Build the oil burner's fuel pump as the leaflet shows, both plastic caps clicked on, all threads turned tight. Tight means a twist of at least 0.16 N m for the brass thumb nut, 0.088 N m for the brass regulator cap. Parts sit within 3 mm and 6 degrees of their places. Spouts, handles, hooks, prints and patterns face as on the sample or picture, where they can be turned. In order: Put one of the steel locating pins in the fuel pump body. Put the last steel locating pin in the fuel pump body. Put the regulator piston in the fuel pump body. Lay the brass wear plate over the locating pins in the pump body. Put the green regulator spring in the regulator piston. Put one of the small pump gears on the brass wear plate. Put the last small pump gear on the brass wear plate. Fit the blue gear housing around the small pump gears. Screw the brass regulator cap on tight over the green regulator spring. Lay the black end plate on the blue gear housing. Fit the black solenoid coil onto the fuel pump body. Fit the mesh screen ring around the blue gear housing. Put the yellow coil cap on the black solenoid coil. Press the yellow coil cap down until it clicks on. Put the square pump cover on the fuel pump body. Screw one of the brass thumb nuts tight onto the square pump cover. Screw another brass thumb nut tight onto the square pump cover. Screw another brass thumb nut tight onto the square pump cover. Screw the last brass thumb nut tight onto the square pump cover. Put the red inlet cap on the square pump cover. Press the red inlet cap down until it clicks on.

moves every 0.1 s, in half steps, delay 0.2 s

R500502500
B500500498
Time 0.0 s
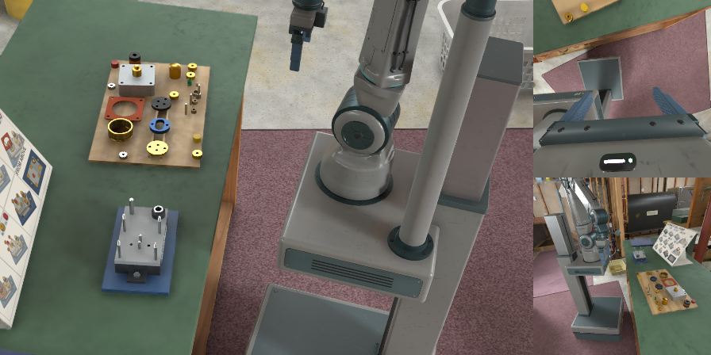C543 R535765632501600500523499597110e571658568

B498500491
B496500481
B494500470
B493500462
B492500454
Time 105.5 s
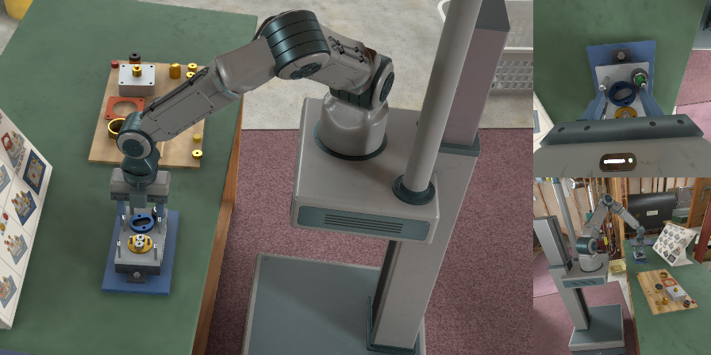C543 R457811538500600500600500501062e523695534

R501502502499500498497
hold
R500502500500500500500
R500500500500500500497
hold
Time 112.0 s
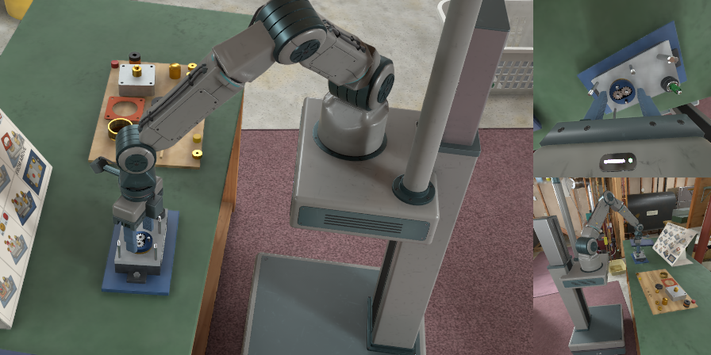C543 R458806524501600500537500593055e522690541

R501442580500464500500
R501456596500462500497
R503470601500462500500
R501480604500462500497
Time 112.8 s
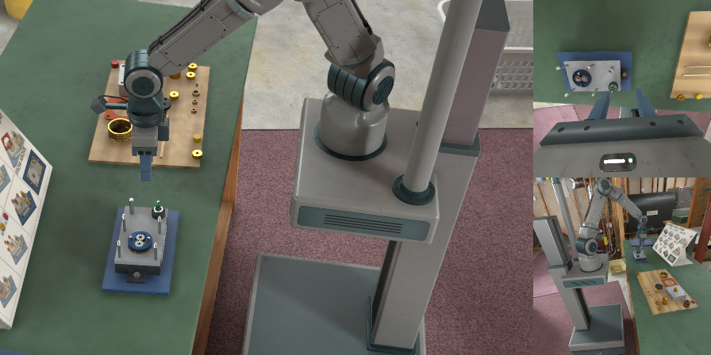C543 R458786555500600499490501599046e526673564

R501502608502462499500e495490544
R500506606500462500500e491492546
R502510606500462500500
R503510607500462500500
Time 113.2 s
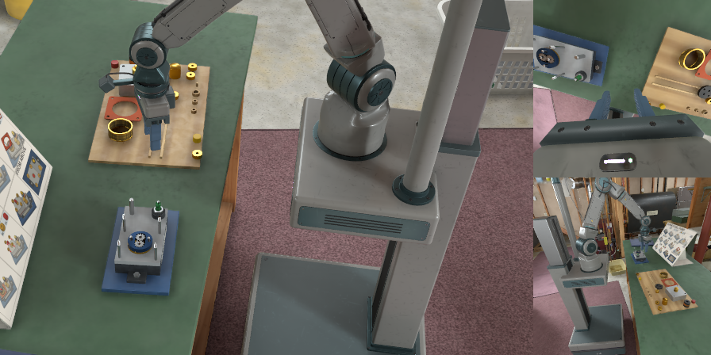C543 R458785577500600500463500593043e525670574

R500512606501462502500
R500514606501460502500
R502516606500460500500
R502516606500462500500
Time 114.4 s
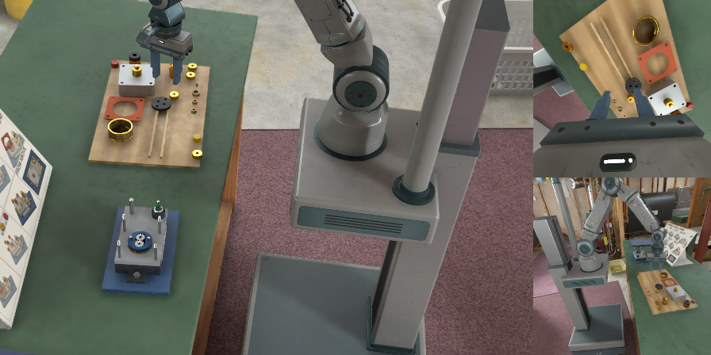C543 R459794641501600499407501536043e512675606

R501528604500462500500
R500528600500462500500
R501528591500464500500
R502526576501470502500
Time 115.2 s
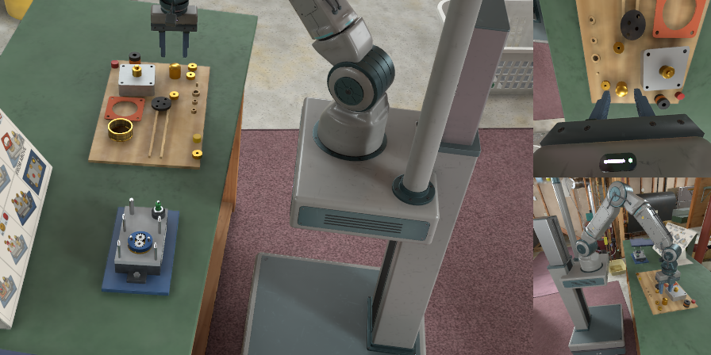C543 R460804678501600500401500489043e507687633

R501504504
R500504500
hold
hold
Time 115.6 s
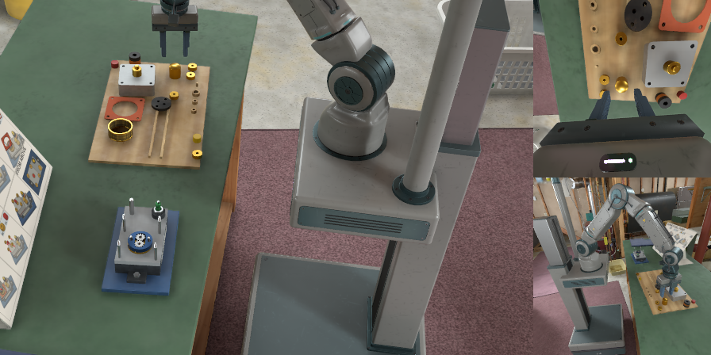C543 R460805681501600500401501485043e505688634

hold
R502510499500488500500
R503522501500478500500
R503544501500478500500
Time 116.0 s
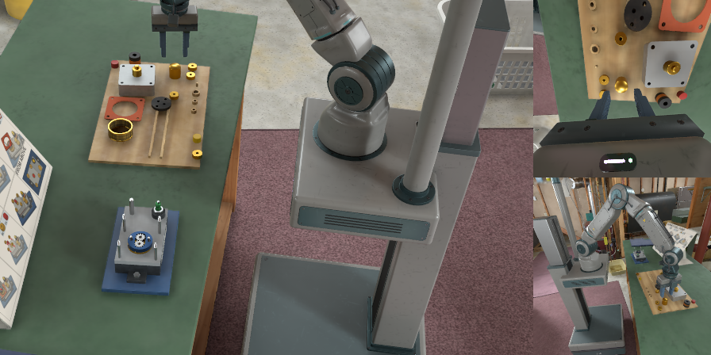C543 R460806681501600500401500484043e505688634

R502560499500486500500
R501556497
R500540500
R501522502
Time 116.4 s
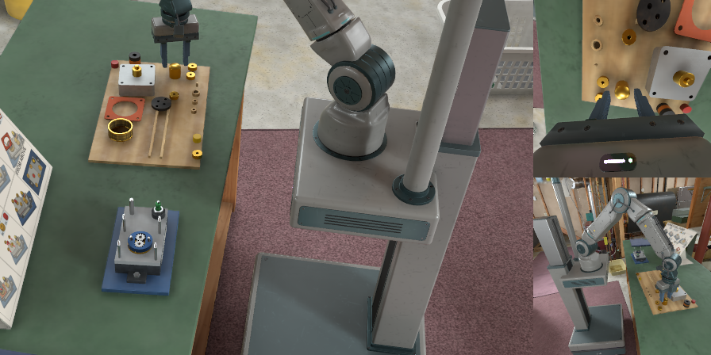C543 R461815681501600500404501472043e504692638

R500514500
hold
hold
hold
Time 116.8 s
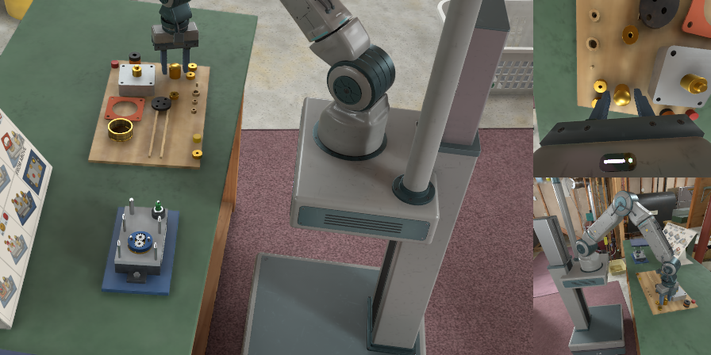C543 R460819681501600500404501472043e502695640

hold
R501502502501500502460
R501502502501500502460
R500502500500500500471
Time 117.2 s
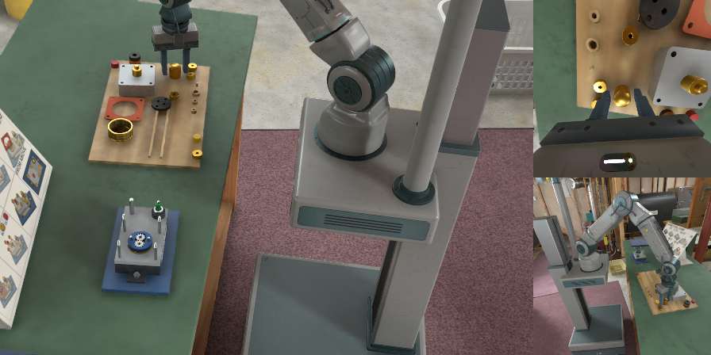C543 R461819681501600500404500472041e502695640

hold
R500500500
R500490500
R501476497
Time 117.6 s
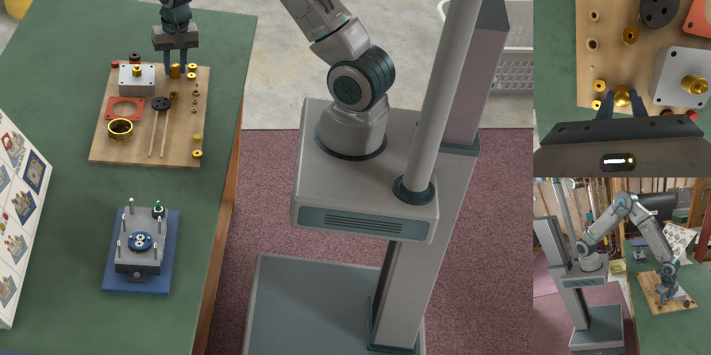C543 R460819681500600500404500472028e502695640

R500468489500496500500
R501466474500490500500
R502468446500480500500
R502472418500472500500e515456448
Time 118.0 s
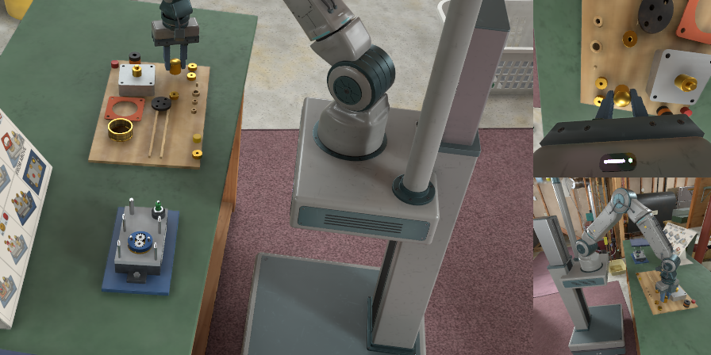C543 R461814680500600500405500470028e504692638

R503474397500468500500
R503476390500466500500
R505478390499464498500
R505480390499462498500e527464458
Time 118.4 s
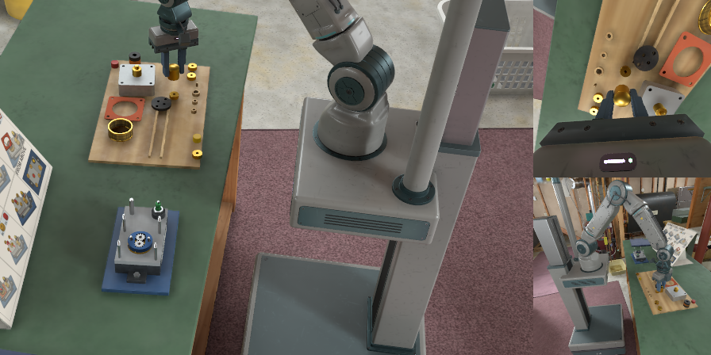C543 R461808663500600500412500452028e507684629

R504482388499462498500e528468460
R504482388500464500500
R504484388500464500500
R502484389500464500500
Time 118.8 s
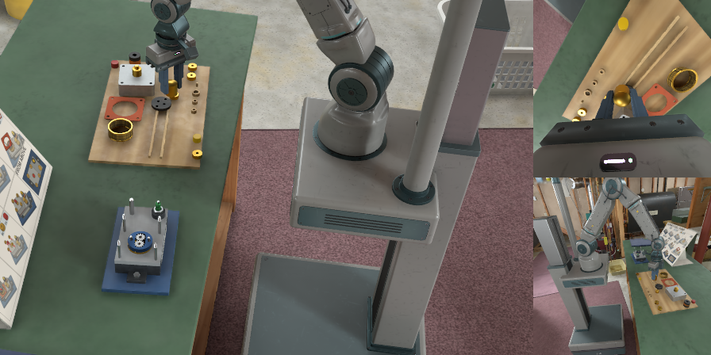C543 R462803640501600501428501431028e512677620

R504484388498464501500
R504484388497464499500
R504486388499464498500
R502488389500464500500
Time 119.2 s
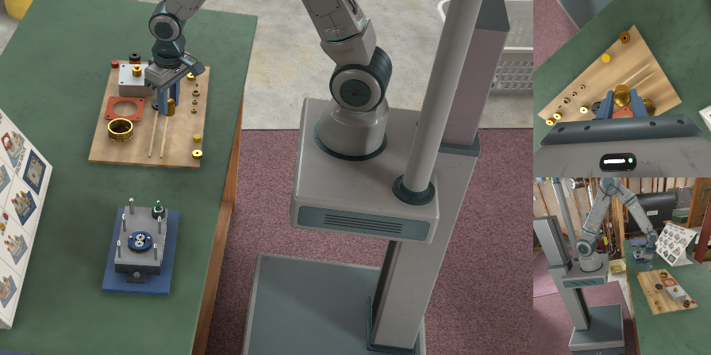C543 R462800617500600500448500415028e515673611

R502486389500464500500
R504486388498464501500e512492455
R504488388498464501500
R504490388500464500500
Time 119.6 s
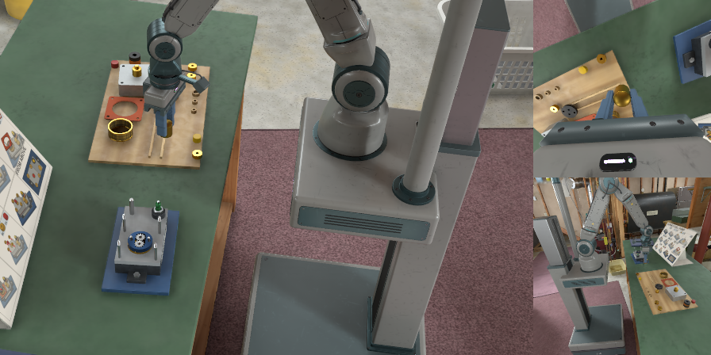C543 R463797594500600501471501404028e518670602

R502490389500464500500
R502492387499462498500
R504494388499464498500
R504496394500466500500
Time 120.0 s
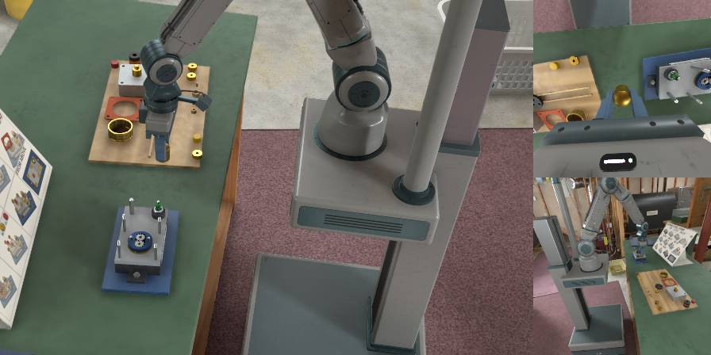C543 R463794572500600501496501400028e518670594

R503500409498472501500
R502502429498476501500
R502506453500484500500
R501508468500490500500
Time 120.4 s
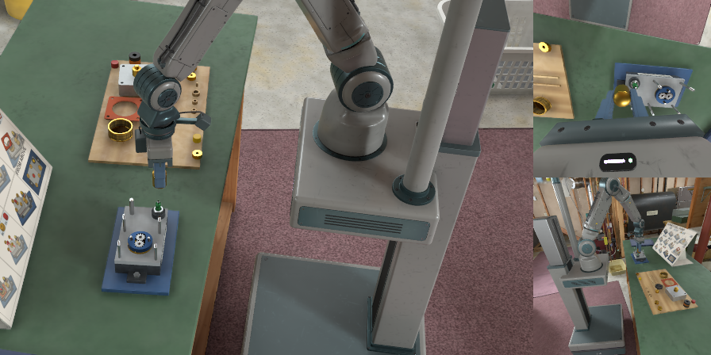C543 R464793551500600501519500402028e515672587

R501510485500494500500
hold
R500504500
R500502500
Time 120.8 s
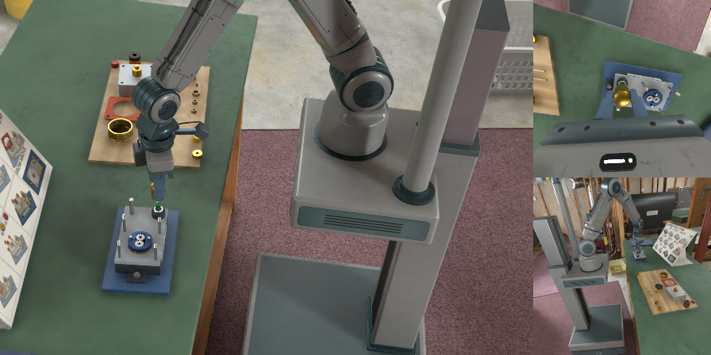C543 R464795545500600501526501403028e513674584

hold
hold
R500508500498500501500
R500516500
R500520500
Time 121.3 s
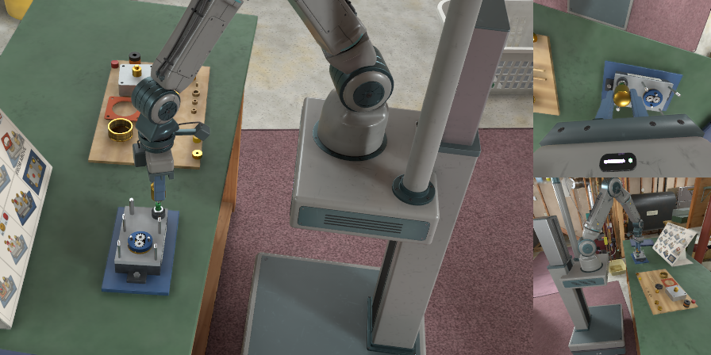C543 R464795545500600501526501403028e513674583

R500518500
R501524502
R501530502e491508486
R500532500
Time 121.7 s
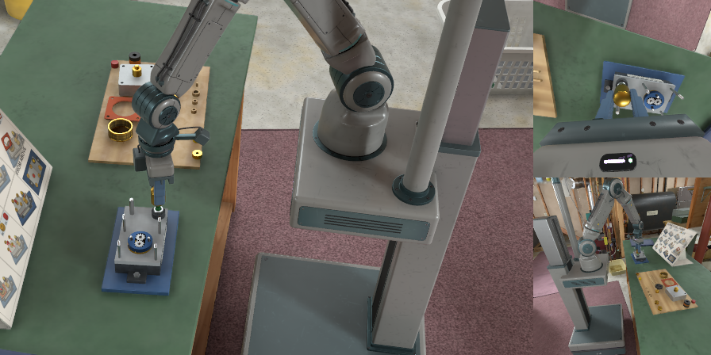C543 R464798545500600500526500403028e511676583

R501526497
hold
R500506500
hold
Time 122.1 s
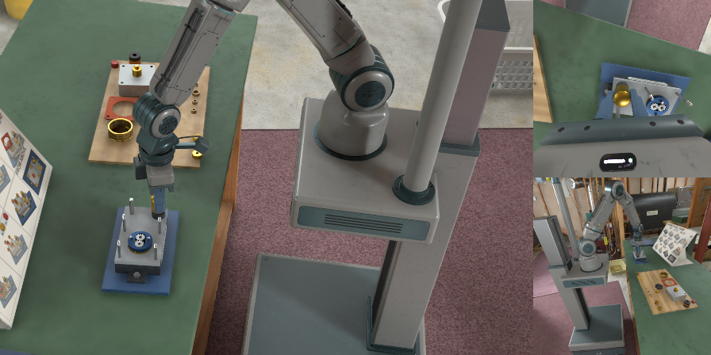C543 R464804545500600500526500403028e508678580

hold
R500506500500546500500
R500506500500592500500
R500506500500618500500
R500506500500620500500
R500506500500620500500
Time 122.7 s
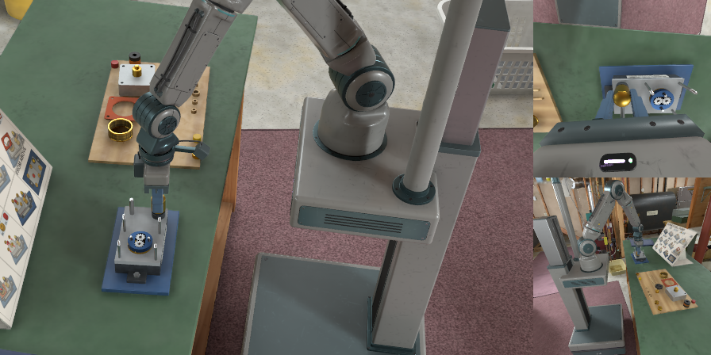C543 R464804545500600500497500400028e509678578

R500506500500620500500e522498462
R500506500500620500500
R500506500500620500500
R500506500500620500500
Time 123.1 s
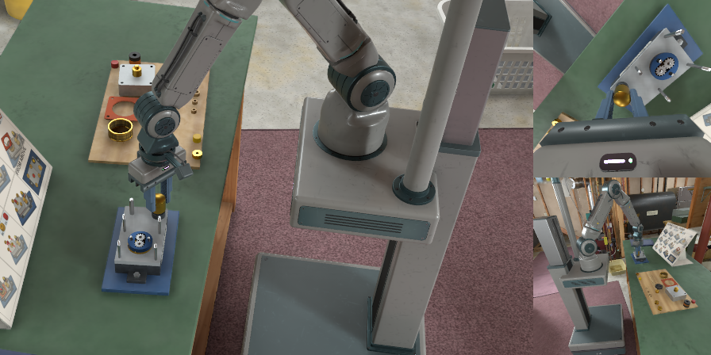C543 R464804545500600500424500435028e513677571

R500506500500620500500e520504461
R500506500499620498500
R499506498499620498500
R499506498499620498500
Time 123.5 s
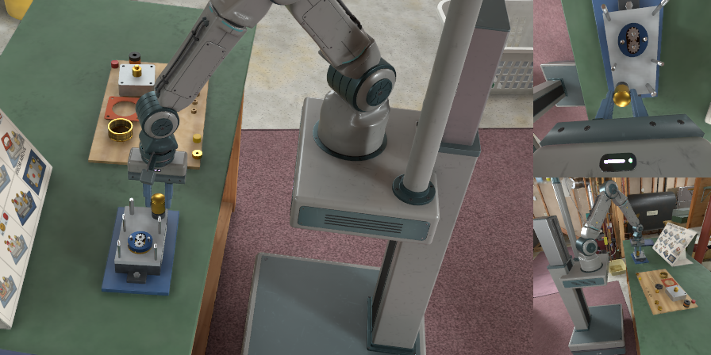C543 R464804545500600500401500512028e517678564

R500506500499620498500e520508461
R498506501499620498500
R498506501499620498500
R498506501499620498500
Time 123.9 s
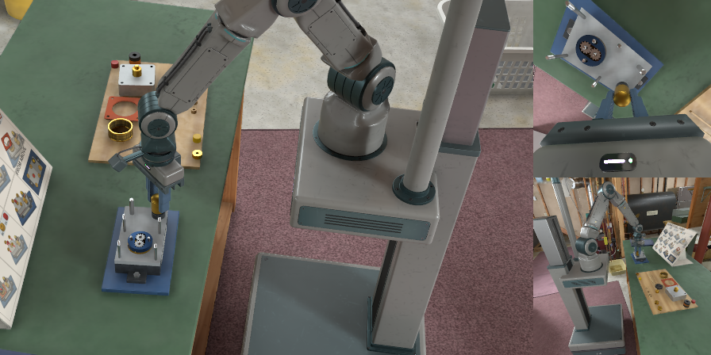C543 R464804545500600500442499581028e521679557

R499506498499620498500e521516458
R499506498497620499500
R500506500498620501500
R500506500499620498500e521522458
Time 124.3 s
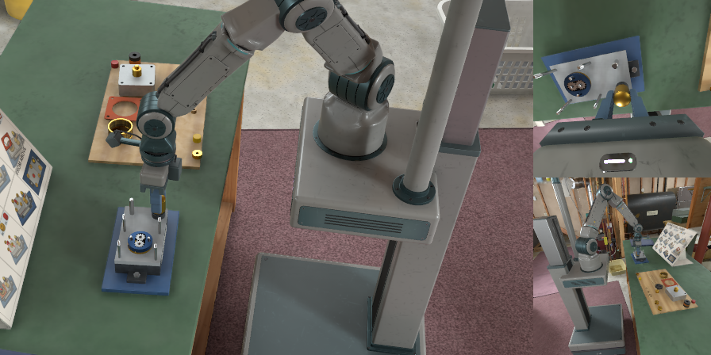C543 R464804545500600501521500598028e524682549

R498506501499620498500
R498506501500620500500
R498506501500620500500
R498506501500620500500e520530456
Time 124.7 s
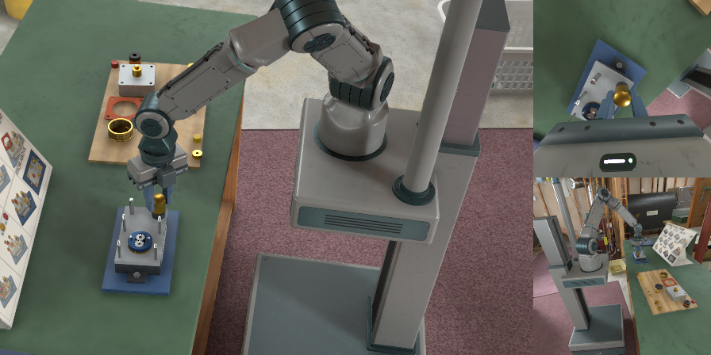C543 R464804545500600500586500551028e529686540

R500506500500620500500
R500506500499620498500
R499506498499612498500e516534462
R499506498500574500500
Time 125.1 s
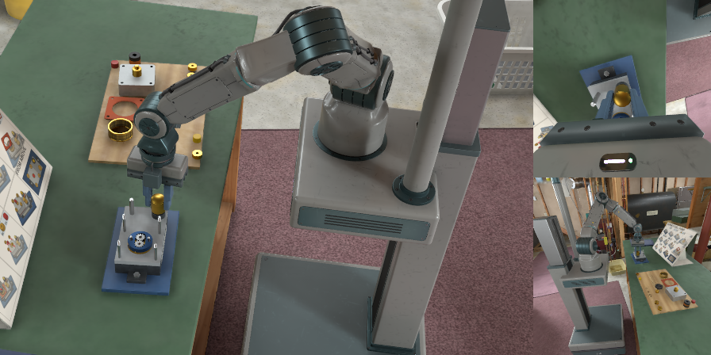C543 R464804545500600500596500471028e533692532

hold
hold
hold
R500508500497496499510
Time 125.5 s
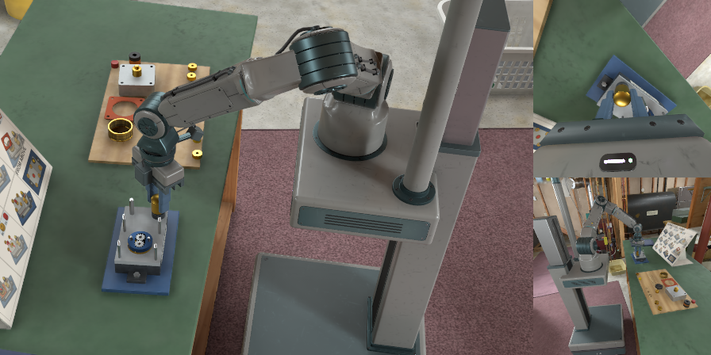C543 R464804545500600501568501426028e535696527

R500508500497482499508
R498506501500446500500
R500500500501410502500
R500500500501388502500e488466536
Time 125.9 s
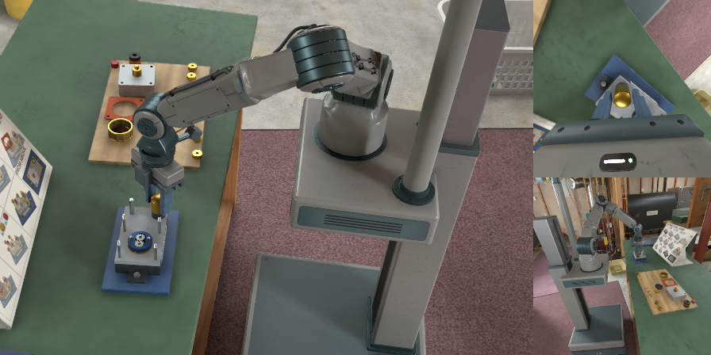C543 R464805545500600500574500432036e534696527

R500502500500384500500
R500502500500384500500
R500500500498384501500e485470542
R501500502500384500500
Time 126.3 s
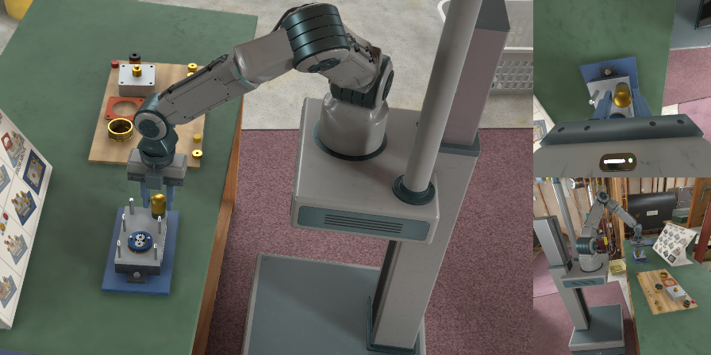C543 R464805545500600500600500503036e531690534

R500502500500384500500
R500502500500384500500
R501502502500384500500
R500500500500384500500
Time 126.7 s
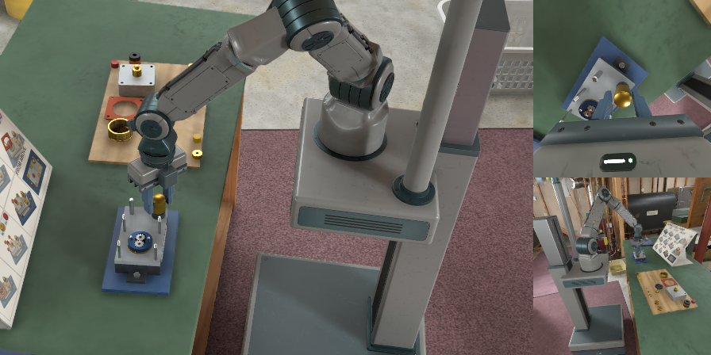C543 R464804545500600500567500575036e527685542

R500500500498384501500e486482537
R500502500498384501500
R501502502501384502500
R500502500501384502500
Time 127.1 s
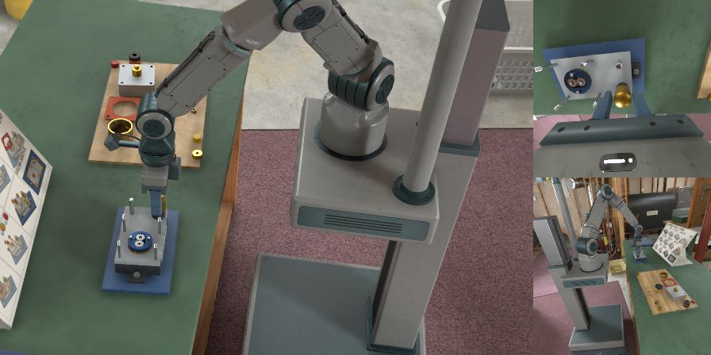C543 R464804545500600500491500600036e523681550

R500502500500384500500
R500502500500384500500
R500502500500384500500
R501500502500384500500
